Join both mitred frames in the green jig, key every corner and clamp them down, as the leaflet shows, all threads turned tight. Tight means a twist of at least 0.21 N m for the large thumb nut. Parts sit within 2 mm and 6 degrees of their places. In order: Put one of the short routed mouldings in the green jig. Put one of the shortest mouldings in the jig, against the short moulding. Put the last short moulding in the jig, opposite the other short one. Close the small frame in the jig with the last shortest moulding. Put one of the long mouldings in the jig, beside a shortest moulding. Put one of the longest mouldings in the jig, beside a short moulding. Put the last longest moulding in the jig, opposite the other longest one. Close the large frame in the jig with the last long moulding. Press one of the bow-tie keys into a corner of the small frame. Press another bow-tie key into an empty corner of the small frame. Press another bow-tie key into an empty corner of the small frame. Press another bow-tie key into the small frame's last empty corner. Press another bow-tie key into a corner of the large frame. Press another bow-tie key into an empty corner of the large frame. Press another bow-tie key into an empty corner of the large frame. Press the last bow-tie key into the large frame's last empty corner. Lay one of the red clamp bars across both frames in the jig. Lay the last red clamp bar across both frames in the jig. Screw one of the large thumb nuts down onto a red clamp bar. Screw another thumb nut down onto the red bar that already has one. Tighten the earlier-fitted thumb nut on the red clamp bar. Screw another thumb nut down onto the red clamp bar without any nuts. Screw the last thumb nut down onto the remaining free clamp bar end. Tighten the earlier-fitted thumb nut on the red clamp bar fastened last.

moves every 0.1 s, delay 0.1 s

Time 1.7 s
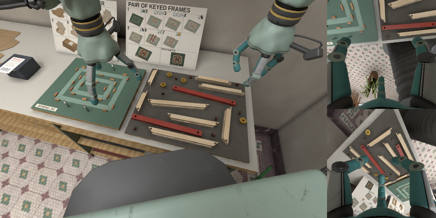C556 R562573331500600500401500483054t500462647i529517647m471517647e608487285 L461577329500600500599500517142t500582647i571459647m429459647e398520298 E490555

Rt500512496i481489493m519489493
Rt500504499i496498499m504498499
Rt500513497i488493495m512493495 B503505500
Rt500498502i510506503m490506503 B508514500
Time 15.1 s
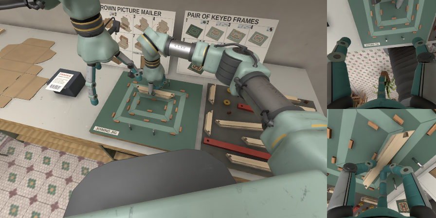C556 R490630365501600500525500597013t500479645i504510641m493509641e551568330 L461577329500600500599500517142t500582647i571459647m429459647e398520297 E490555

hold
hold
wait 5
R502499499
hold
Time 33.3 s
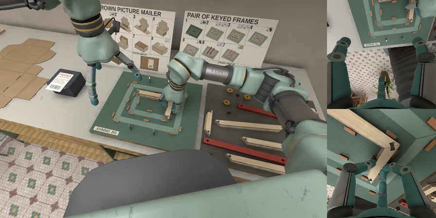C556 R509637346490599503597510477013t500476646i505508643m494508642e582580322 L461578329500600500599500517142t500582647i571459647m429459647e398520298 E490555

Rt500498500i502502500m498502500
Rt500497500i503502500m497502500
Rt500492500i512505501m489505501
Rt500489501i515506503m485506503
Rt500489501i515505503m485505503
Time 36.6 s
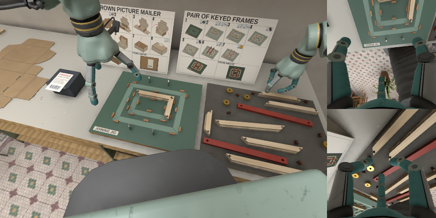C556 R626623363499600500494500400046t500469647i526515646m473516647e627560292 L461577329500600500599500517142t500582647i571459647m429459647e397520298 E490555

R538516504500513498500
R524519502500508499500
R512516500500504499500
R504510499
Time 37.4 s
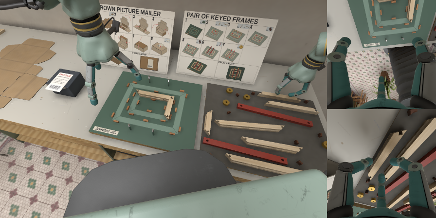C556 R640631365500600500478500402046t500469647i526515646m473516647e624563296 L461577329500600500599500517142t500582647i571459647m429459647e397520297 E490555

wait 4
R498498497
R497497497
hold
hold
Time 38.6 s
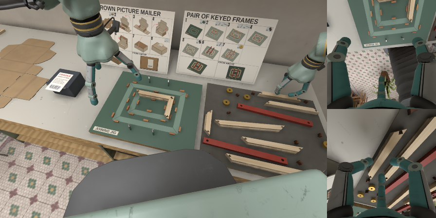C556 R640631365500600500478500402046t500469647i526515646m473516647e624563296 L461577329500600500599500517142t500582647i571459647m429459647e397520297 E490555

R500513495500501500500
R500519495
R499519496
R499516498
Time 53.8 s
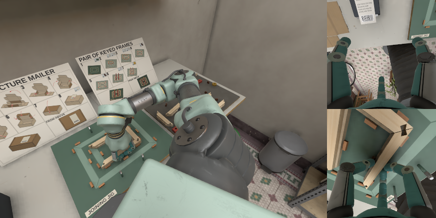C545 R457642330495600506568508427026t500471645i512512643m487512642e520579363 L396582250500600500542500591142t500582647i571459647m429459647e386525180 E435544

Rt500494501i511502502m490502503
Rt500502500m494501501
R501491499t500506501i503500501m496501501
R501479499i502500501
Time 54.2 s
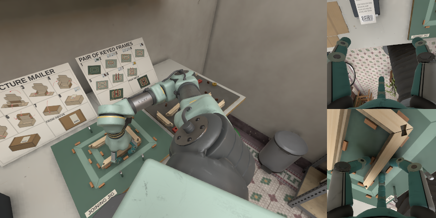C545 R457642330495600505568508427046t500465646i525515646m475515646e520579363 L396582250500600500542500591142t500582647i571459647m429459647e386525180 E435544

R504466503500496500500t500503500
R511458511500489499500
R521462523501480498500
R531474535501470497500
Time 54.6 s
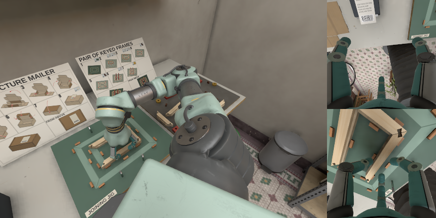C545 R459631332495600505573507432045t500469647i527515647m474515646e524571366 L396582250500600500542500591142t500582647i571459647m429459647e386525180 E435544

R538487543500464497500
R542495546500460497500
R542498547500459497500
R542498547500459497500
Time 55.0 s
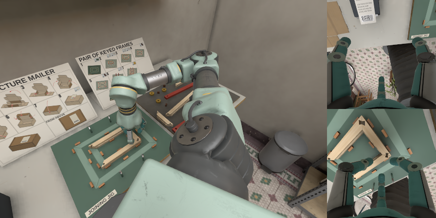C545 R472627346496600504594505467045t500469646i527515647m474515646e543558365 L396582250500600500542500591142t500582647i571459647m429459647e386525180 E435544

R541498547500459498500
R541498547500459498500
R542498547500459498500
R542498547500459498500
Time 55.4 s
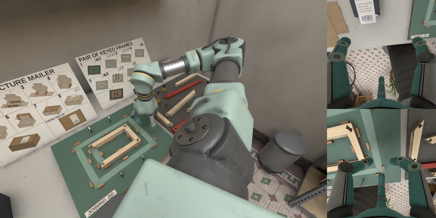C545 R485627363498600502599502515045t500469646i527515647m474515646e556547360 L396582250500600500542500591142t500582647i571459647m429459647e386525180 E435544

R540503545500461498500
R535511540500464499500
R527518530500472499500
R517521518500483499500
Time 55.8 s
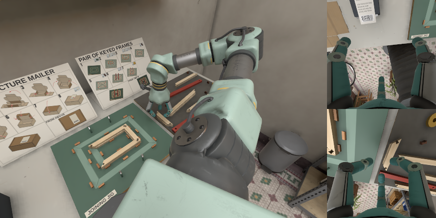C545 R498629378499600500583500556045t500469646i527515647m474515646e561542357 L395582250500600500542500591142t500582647i571459647m429459647e386525180 E435544

R508518508500492499500
R503512502
R501505499
hold
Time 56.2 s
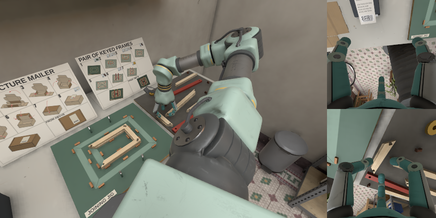C545 R501635381500600500576500565045t500469646i527515647m474515646e560543358 L395582250500600500542500591142t500582647i571459647m429459647e386525180 E435544

hold
hold
hold
hold
R500506499500499500500
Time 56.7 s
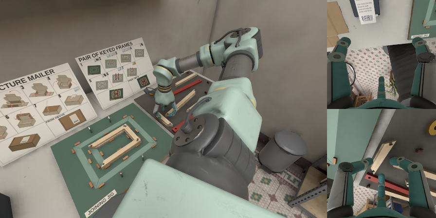C545 R501635381500600500576500565045t500469646i527515647m474515646e560543358 L395582250500600500542500591142t500582647i571459647m429459647e386525180 E435544

R499513499
R500518499
R500517500
R501515499
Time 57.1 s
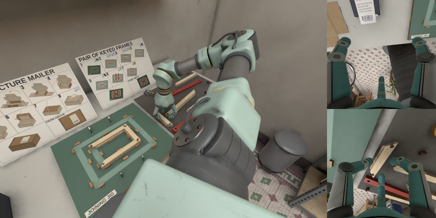C545 R501641382500600500576500565045t500469646i527515647m474515646e558546359 L395582250500600500542500591142t500582647i571459647m429459647e386525180 E435544

R500512499
R501507499
R501503499
hold
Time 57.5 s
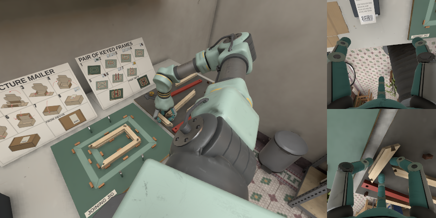C545 R501644382500600500576500565045t500469646i527515647m474515646e557547360 L395582250500600500542500591142t500582647i571459647m429459647e386525180 E435544

hold
hold
Rt500504500i496498500m503498500
Rt500505500i495497500m504497500
hold
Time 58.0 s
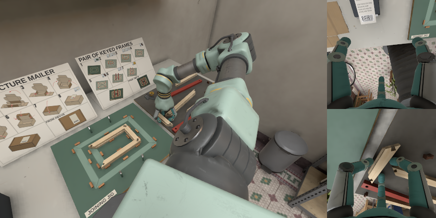C545 R501645382500600500576500565040t500472646i524514647m476514646e557547360 L395582250500600500542500591142t500582647i571459647m429459647e386525180 E435544

Rt500505500i495497500m504498500
Rt500505500i495497500m504498500
Rt500499500i495497500m504498500
Rt500499500i499499500m504497500
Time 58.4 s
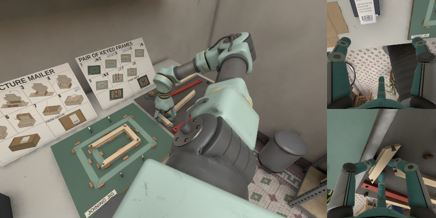C545 R501645382500600500576500565032t500475647i519512647m480512647e557547360 L395582250500600500542500591142t500582647i571459647m429459647e386525180 E435544

Rm504497500
Rm504497500
Rm505497500
Rm505496500
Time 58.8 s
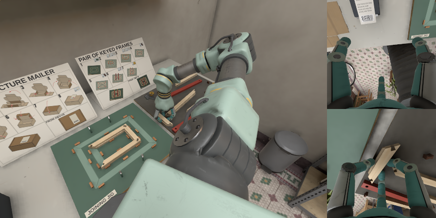C545 R501645382500600500576500565030t500474647i519511647m483511647e557547360 L395582250500600500542500591142t500582647i571459647m429459647e386525180 E435544

Rm505496499
Ri498499500m502498499
Rt500514495i484491492m515490491
Rt500525488i471483481m527483480
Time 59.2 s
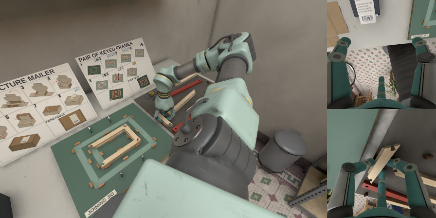C545 R501644382500600500576500565023t500475647i516510646m488509646e557547360 L395582250500600500542500591142t500582647i571459647m429459647e386525180 E435544

Rt500528485i470482477m529481475
Rt500527485i478484481m523482478
Rt500529484i478483480m524481477
R500497499i477482479m524480476
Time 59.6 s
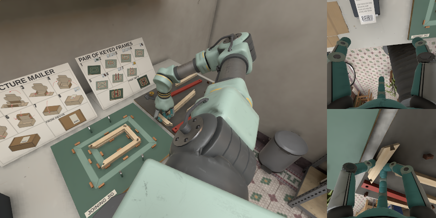C545 R501645382500600500576500565012t500477645i507508642m496508643e557547360 L395582250500600500542500591142t500582647i571459647m429459647e386525180 E435544

R500486498t500529484i476482479m525480475
R500472498t500530483i476482478m525479474
R500457497500502500500m526479474e512489494
R499449495500505500500i475481477
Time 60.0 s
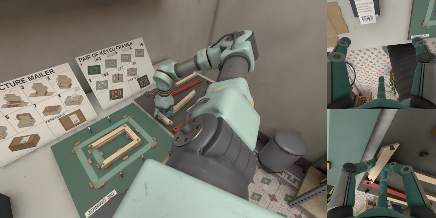C545 R501638381500600500576500565012t500478645i507508642m497508643e559544358 L395582250500600500542500591142t500582647i571459647m429459647e386525180 E435544

R494455487500516500500
R490467479500527500500
R486481474500536500500
R484491472500540500500
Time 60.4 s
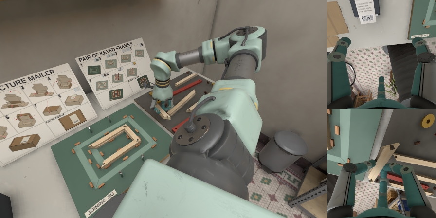C545 R498625376500600500590500543012t500478645i507508642m497508643e562542357 L395582250500600500542500591142t500582647i571459647m429459647e385525180 E435544

R483497471500541500500
R483499471500541500500
R484498471500541501500
R484498471500541501500
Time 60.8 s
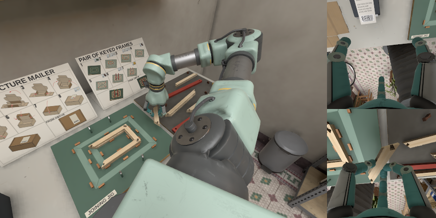C545 R492625367500600500600500497012t500478645i507508642m497508643e559545358 L395582250500600500542500591142t500582647i571459647m429459647e386525180 E435544

R484498471500541500500
R484499471499541500500
R484499471499541500500
R484499471500542500500
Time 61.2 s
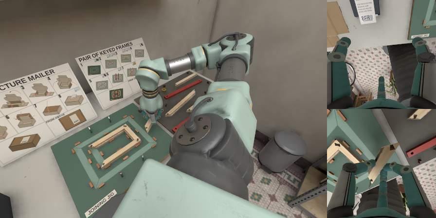C545 R487625358500600500587500451012t500478645i507508642m497508643e555548361 L395582250500600500542500591142t500582647i571459647m429459647e386525180 E435544

R484498471500542500500
R483498471500541500500
R483498471500541500500
R483499471500541500500
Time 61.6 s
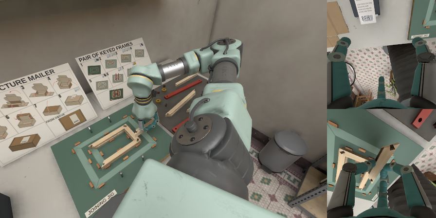C545 R481625348500600500554500416012t500478645i507508642m497508643e549553363 L396582250500600500542500591142t500582647i571459647m429459647e386525180 E435544

R482499471500541500500
R481499472500541500500
R480499472500541500500
R478498472500541500500
